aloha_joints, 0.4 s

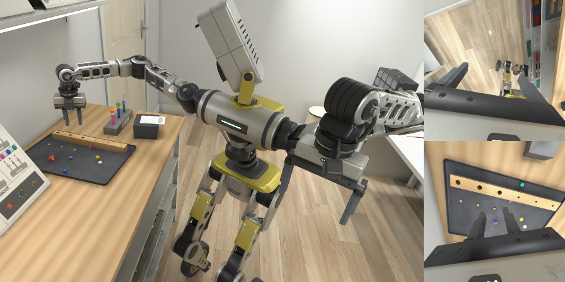R joints 50 101 -54 77 -82 89 -73, 283 -642 123, -1 0 -100, -78 62 1, 38. L joints -15 133 35 87 132 -103 21, 384 348 374, 0 0 -100, 0 -100 0, 110. Torso joints 349. Base. Camera 859 404 742, -72 -46 -52, -58 81 10
[-0.259, 2.322, 0.609, 1.511, 2.297, -1.805, 0.364, 1.00, 0.878, 1.767, -0.949, 1.346, -1.435, 1.547, -1.278, 0.34, 0.349, 0.000, 0.000, 0.000]

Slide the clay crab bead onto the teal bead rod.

[-0.259, 2.321, 0.608, 1.511, 2.297, -1.805, 0.363, 1.00, 0.915, 1.424, -0.825, 1.123, -1.694, 1.617, -1.382, 0.34, 0.349, 0.000, 0.000, 0.000]
